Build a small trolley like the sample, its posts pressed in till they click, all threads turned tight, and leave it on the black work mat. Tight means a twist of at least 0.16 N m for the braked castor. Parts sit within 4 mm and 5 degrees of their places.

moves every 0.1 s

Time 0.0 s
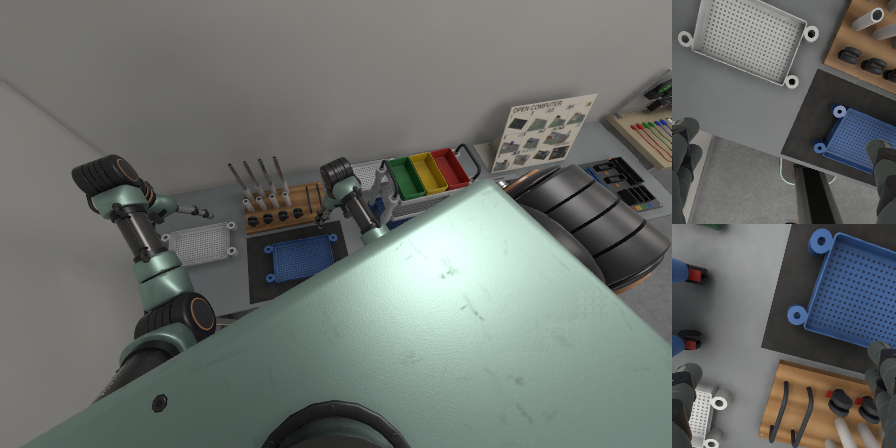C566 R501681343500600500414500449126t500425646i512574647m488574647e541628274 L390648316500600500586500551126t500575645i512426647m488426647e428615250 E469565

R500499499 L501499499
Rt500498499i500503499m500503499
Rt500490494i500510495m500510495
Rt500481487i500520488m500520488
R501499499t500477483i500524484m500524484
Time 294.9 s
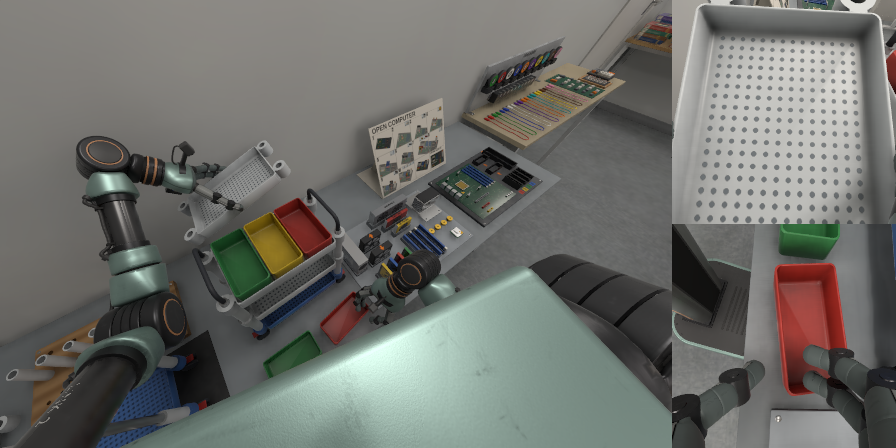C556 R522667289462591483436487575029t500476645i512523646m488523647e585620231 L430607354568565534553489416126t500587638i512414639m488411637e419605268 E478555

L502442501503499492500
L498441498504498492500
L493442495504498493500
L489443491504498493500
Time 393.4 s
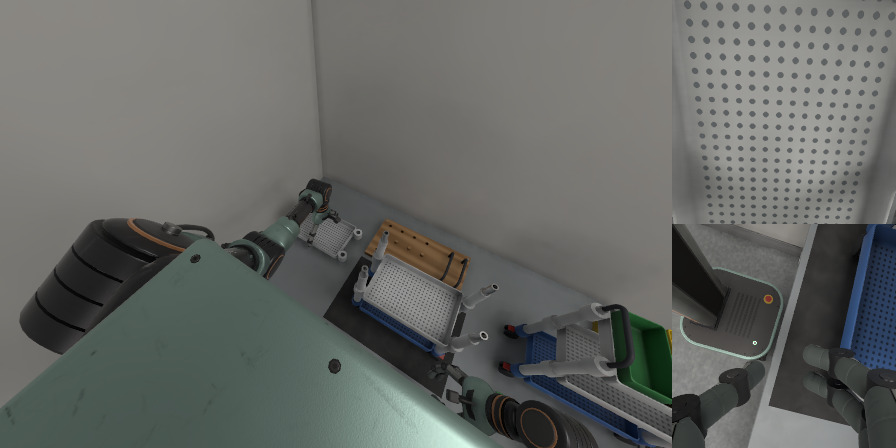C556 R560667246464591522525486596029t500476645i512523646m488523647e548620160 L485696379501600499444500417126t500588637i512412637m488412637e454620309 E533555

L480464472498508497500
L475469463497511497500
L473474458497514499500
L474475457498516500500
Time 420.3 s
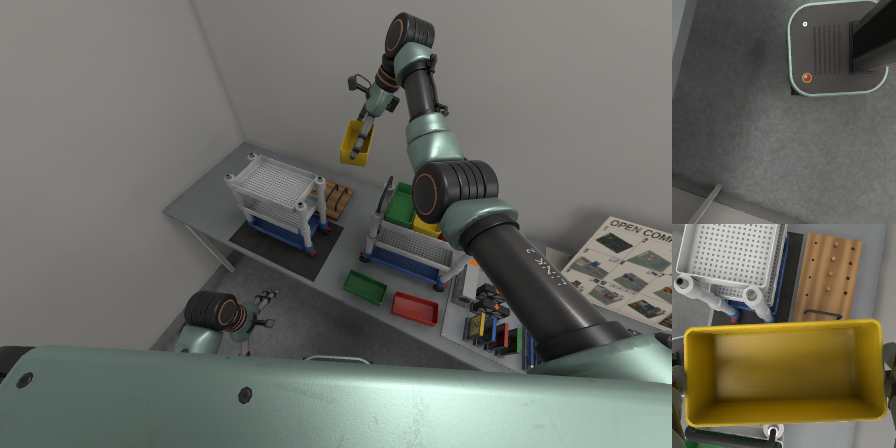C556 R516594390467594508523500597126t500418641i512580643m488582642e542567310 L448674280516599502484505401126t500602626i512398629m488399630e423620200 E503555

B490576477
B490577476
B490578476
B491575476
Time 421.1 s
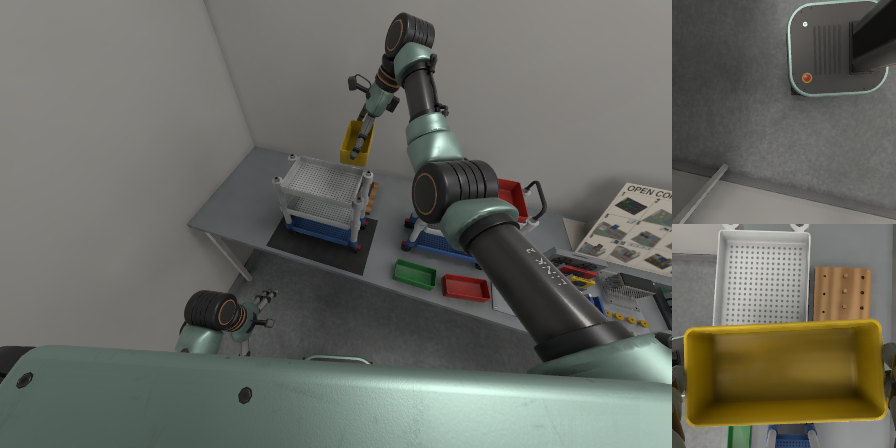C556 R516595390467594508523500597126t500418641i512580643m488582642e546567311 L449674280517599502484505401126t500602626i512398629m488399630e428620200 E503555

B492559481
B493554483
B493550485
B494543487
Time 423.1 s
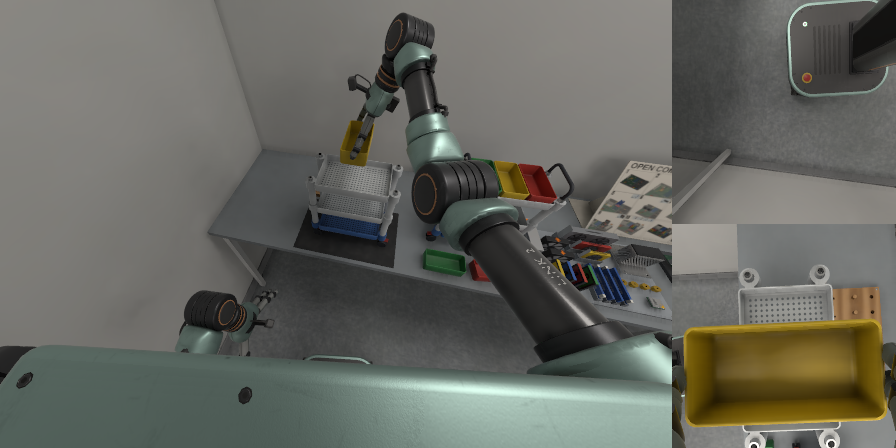C556 R516596390467594508523500597126t500418641i512580643m488582642e546567311 L448674280516599502484505401126t500602626i512398629m488399630e428620200 E503555

R502531501
R502534502
R502530501
R502523500
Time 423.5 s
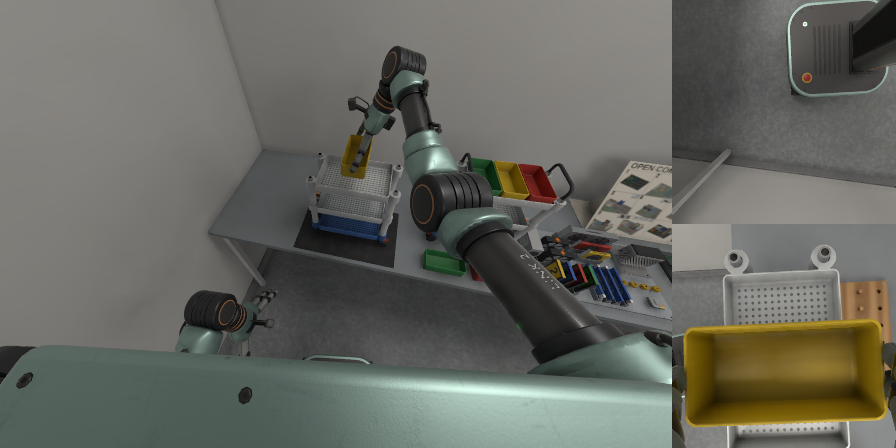C556 R517609391467594507523500597126t500418641i512580643m488582642e546572309 L448674280516599502484505401126t500602626i512398629m488399630e428620200 E503555

R501511499
hold
hold
hold
hold
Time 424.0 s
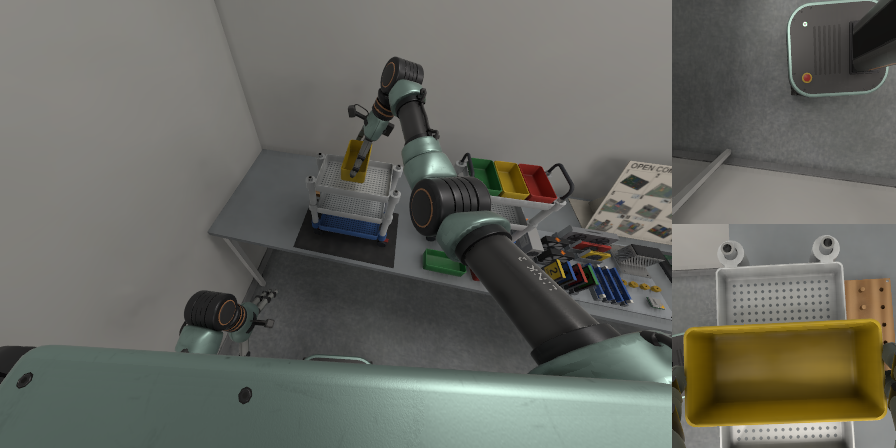C556 R517612391467594508523500597126t500418641i512580643m488582642e546574309 L448674280516599502484505401126t500602626i512398629m488399630e428620200 E503555

hold
R500506497500500499500
R499514497
R499519497500500499500
R500519498
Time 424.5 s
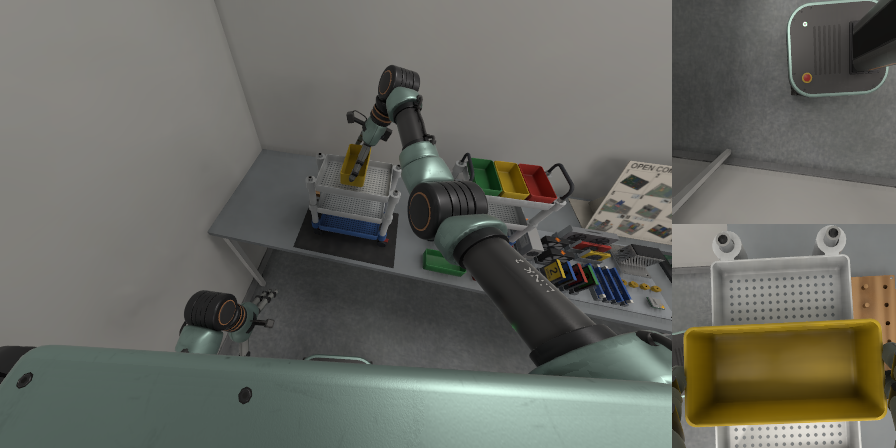C556 R516617391468594508523500597126t500418641i512580643m488582642e546576308 L448674280516599502484505401126t500602626i512398629m488399630e428620200 E503555

R501519498
R501518499
R501514499
R501510498500500500500
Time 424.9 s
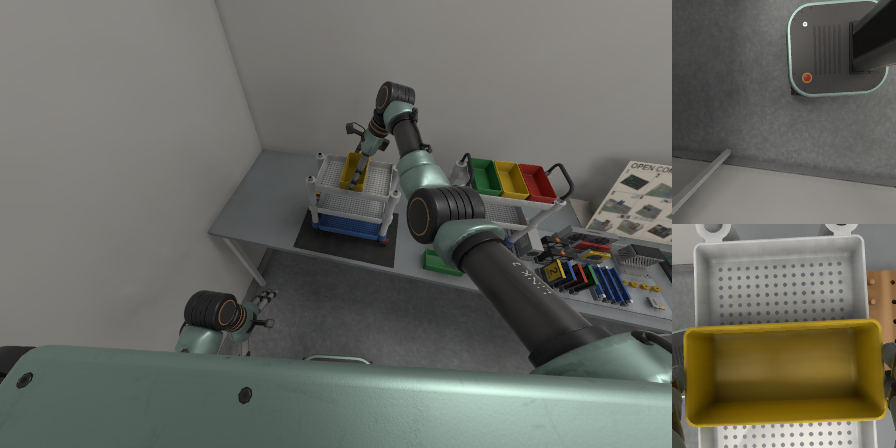C556 R516625391468595508523500597126t500418641i512580643m488582642e546578308 L448674280516599502484505401126t500602626i512398629m488399630e428620200 E503555

R501504498
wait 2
Rt500507503i500494503m500495502
Rt500502501i500498501m500498501
Rt500499500i500501500m500501500
Rt500498499i500502499m500502499
Rt500497498i500503498m500503498
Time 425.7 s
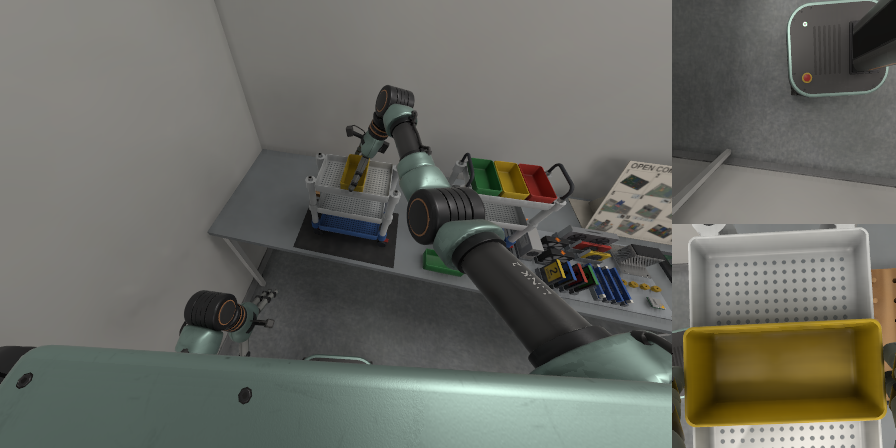C556 R517626391468595507523500597126t500416641i512582642m488584641e546578308 L448674280516599502484505401126t500602626i512398629m488399630e428620200 E503555

Rt500496497i500504497m500504497
Rt500495496i500505496m500504496
Rm500503497
Ri500503498
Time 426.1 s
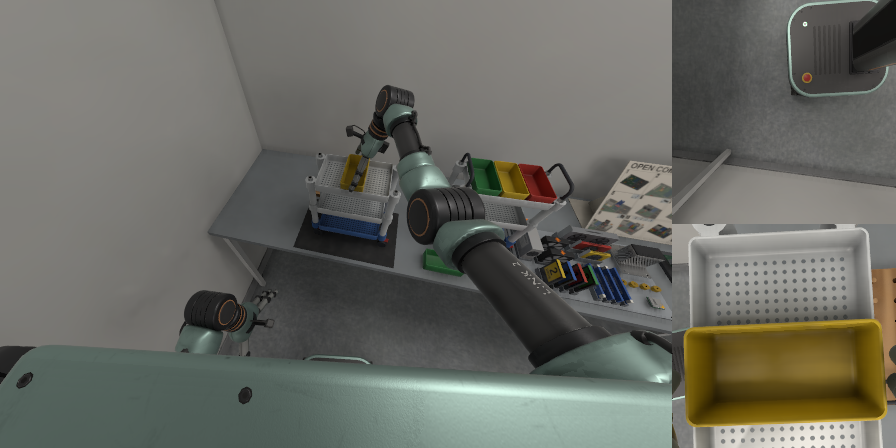C556 R517626391468595507523500597126t500412637i512586639m488587638e546578308 L448674280516599502484505401126t500602626i512398629m488399630e428620200 E503555

Ri500502499
Rm500501500
hold
R500497498
R500488498
R504478498t500501501i500499501m500498501
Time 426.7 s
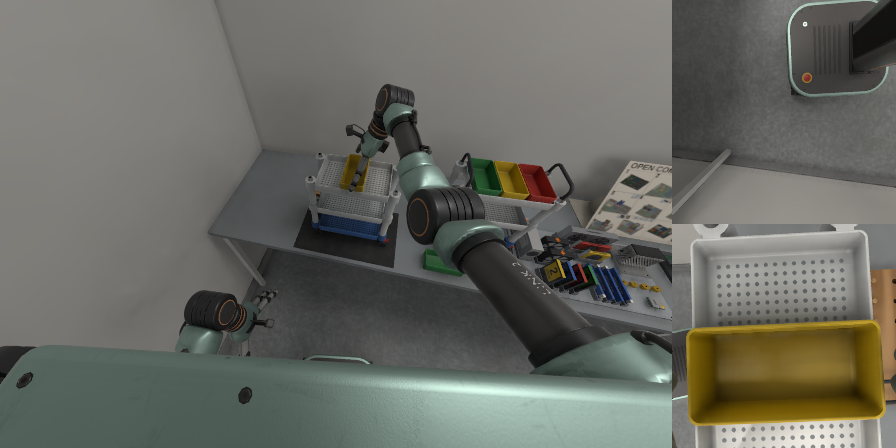C556 R516625391468595507523500597126t500411636i512588638m488589637e546578308 L448674280516599502484505401126t500602626i512398629m488399630e428620200 E503555

R519474499497503501500i500498501m500497501
R537477499495505502500i500499501m500498501
R552485497494507503500t500502501i500497501m500498501
R558494495494507503500t500500501i500500501m500501500
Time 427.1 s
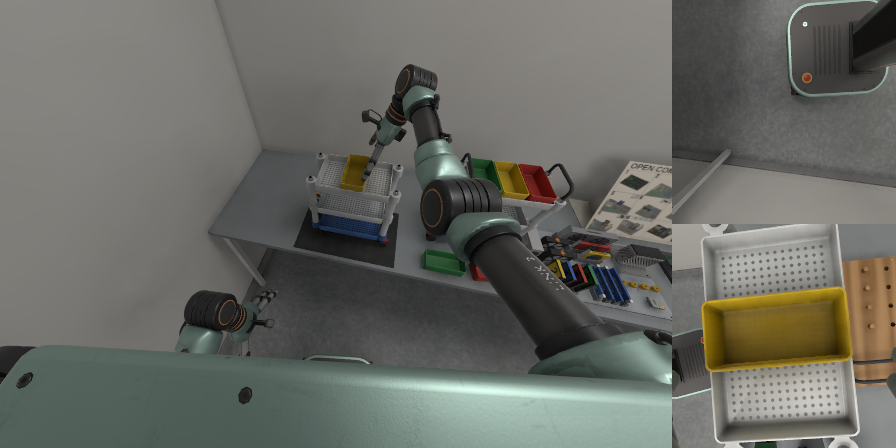C556 R529616391467594504528506596126t500412637i512587639m488586638e553575310 L449674280517599502484505401126t500602626i512398629m488399630e428620200 E503555

R560501492493508502500t500503502i500498501m500499500
R558506489493508502500t500507504i500495503m500496502
R553513484494509501500t500500499i500501499m500501500
R550519481494510501500i500502499m500502500
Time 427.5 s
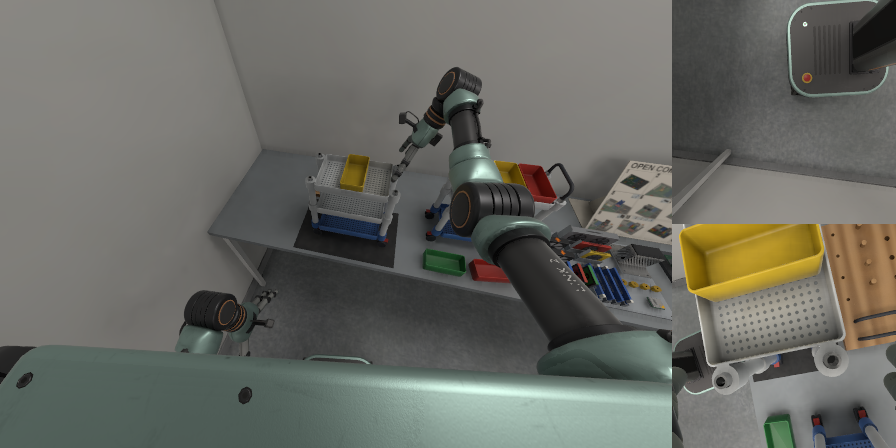C556 R552618387464593500539515591126t500416640i512584640m488585639e566578309 L448674280516599502484505401126t500602626i512398629m488399630e427620200 E503555

R545527477494511500500
R536532474495512499500t500498499
R524541470496515497500
R512543468496517496500
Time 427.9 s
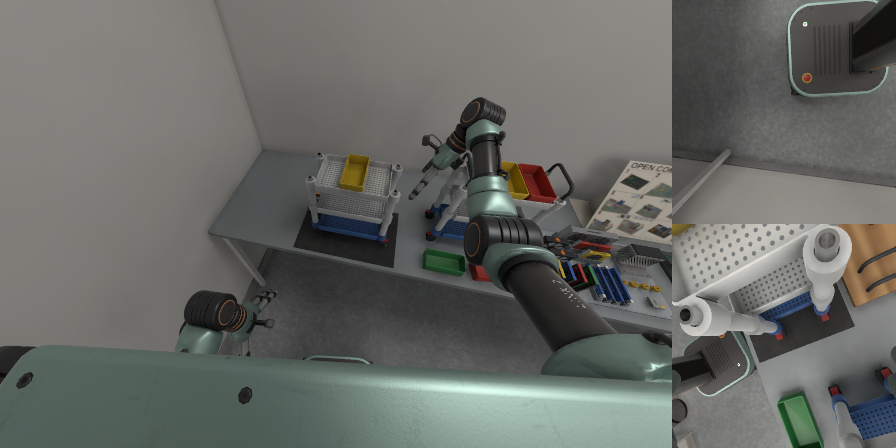C556 R567632377465594500555521581126t500412637i512587639m488587639e575593300 L448674280516599502484505401126t500602626i512398629m488399630e427620200 E503555

R501545464496519495500
R496542463496520494500
R497540460496521493500
R502540458495523492500
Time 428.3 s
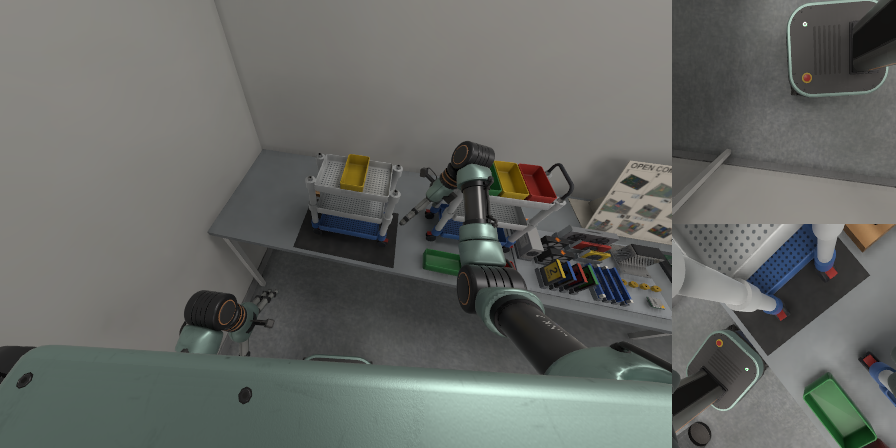C556 R568650362474596503577519561126t500412637i512587639m488587639e575612283 L448674280516599502484505401126t500602626i512398629m488399630e428620200 E503555

R513538461496524493500
R524537465496525493500
R535535471496524493500
R540532478496523493500
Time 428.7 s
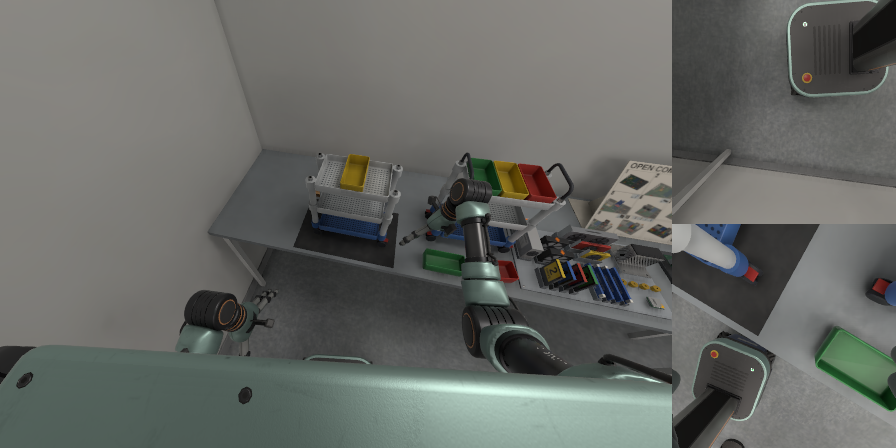C556 R577665348485599505594513530126t500412637i512587639m488587639e578622268 L448674280516599502484505401126t500602626i512398629m488399630e428620200 E503555

R545533484497524493500
R545532489497523494500
R543530494497522495500
R539528498497520495500
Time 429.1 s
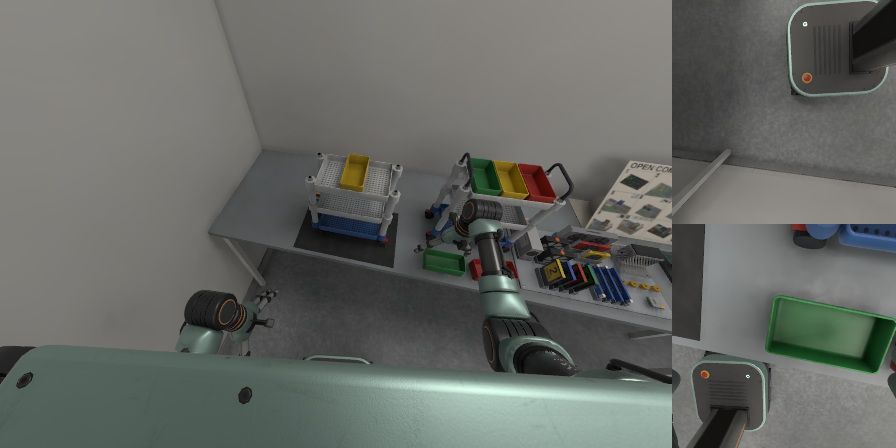C556 R595679343494600503600506497126t500412637i512587639m488587639e586621263 L448674280516599502484505401126t500602626i512398629m488399630e427620200 E503555

R531523500497517495500
R520516501498512496500
R510509500499507498500
hold
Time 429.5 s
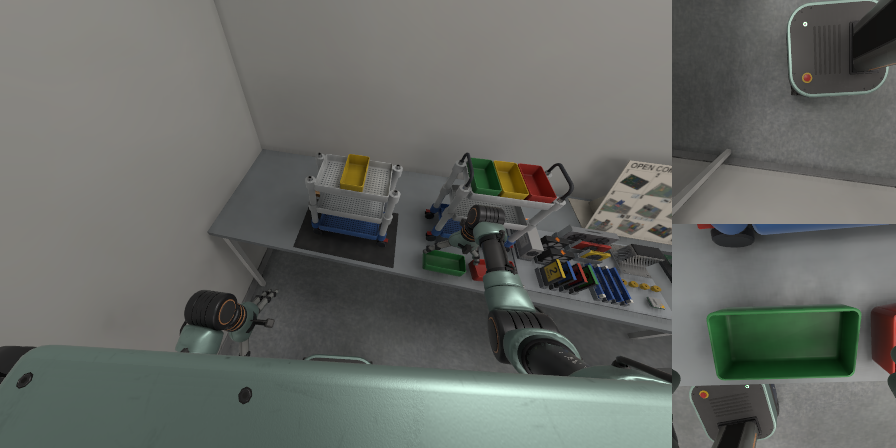C556 R605687343500600500598500478126t500412637i512587639m488587639e588619266 L448674280516599502484505401126t500602626i512398629m488399630e427620200 E503555

hold
hold
hold
hold
R499499501
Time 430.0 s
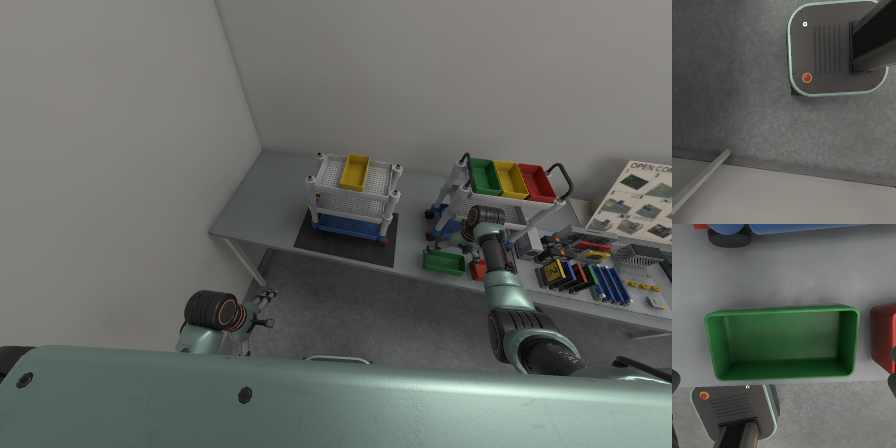C556 R605687343500600500598500478126t500412637i512587639m488587639e588619266 L448674280516599502484505401126t500602626i512398629m488399630e427620200 E503555

R498499501
hold
hold
hold
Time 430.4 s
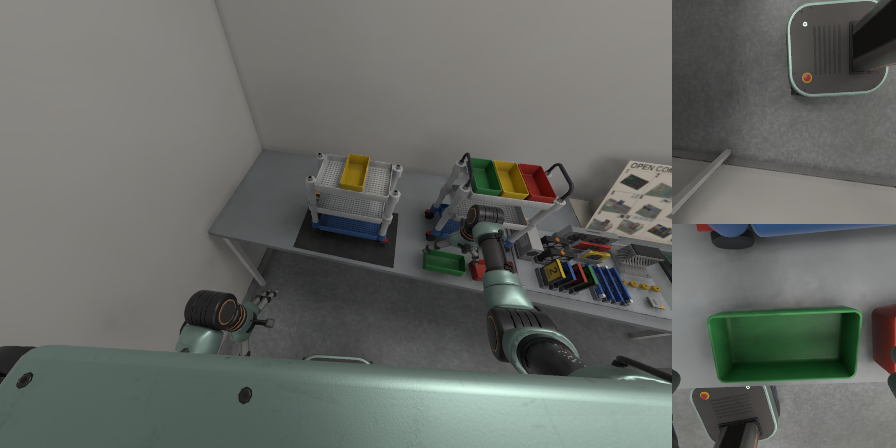C556 R605687344500600500598500478126t500412637i512587639m488587639e588619267 L448674280516599502484505401126t500602626i512398629m488399630e428620200 E503555

R500507500
R501515501500501500500
R500519501
R500519501
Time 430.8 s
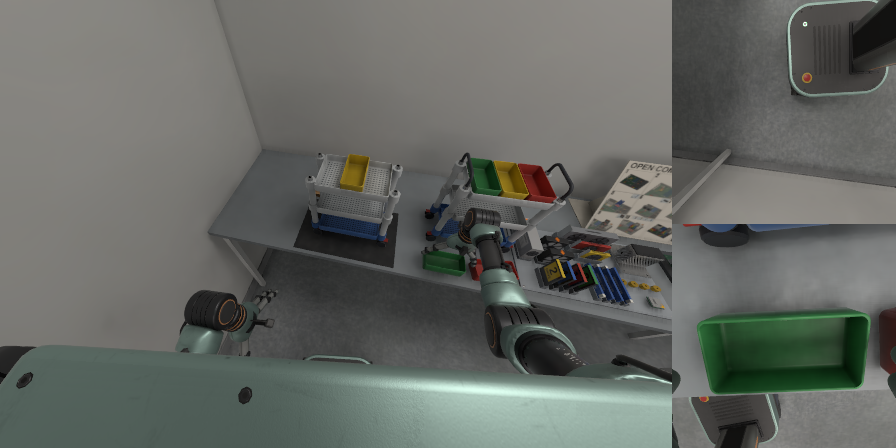C556 R605692344500600500597500477126t500412637i512587639m488587639e586619269 L448674280516599502484505401126t500602626i512398629m488399630e427620200 E503555

R500518500
R500515499
R499508499
hold
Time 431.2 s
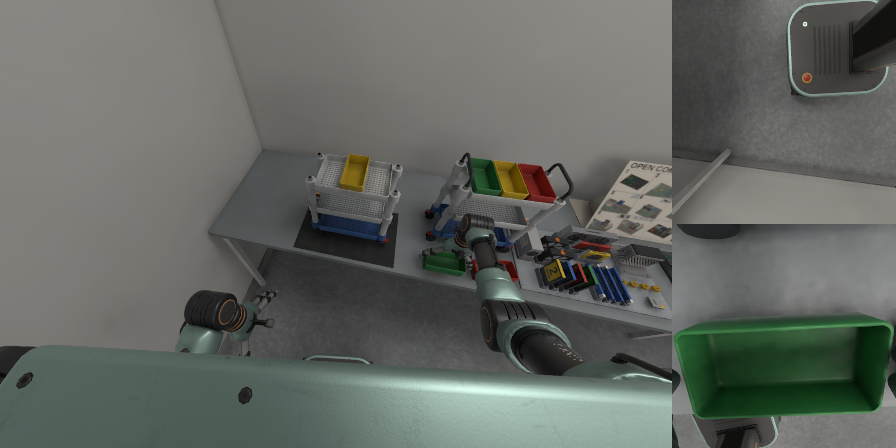C556 R605699344500600500597500477126t500412637i512587639m488587639e585618271 L448674280516599502484505401126t500602626i512398629m488399630e427620200 E503555

R500499500
Rt500503502i500495503m500494503
Rt500511507i500488507m500488507
Ri500489507
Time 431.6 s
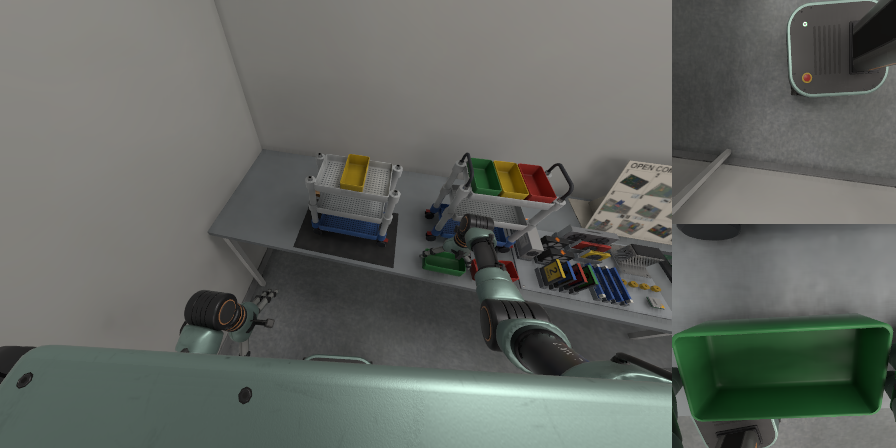C556 R605699345500600500597500477126t500416640i512581642m488582642e585618271 L448674280516599502484505401126t500602626i512398629m488399630e427620200 E503555

Rt500499500i500499500m500499500
Rt500502500i500498500m500499500
Rt500507503i500495502m500495502
Rt500510505i500494503m500494503
Rt500510504i500493503m500493503
